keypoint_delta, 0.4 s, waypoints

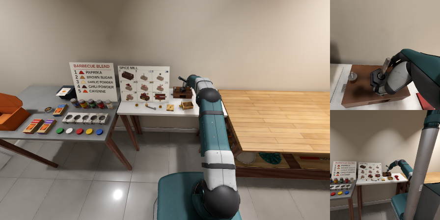R 165 664 837, -36 91 19, 51 2 86, 36, tips 15 12 124, 15 82 126, 7 44 73. Base. Head 0 49. Camera 747, 0 75 66, 100 0 0

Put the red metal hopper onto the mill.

R500467500502499504498499496t500499500i500500500m500500501 E500499
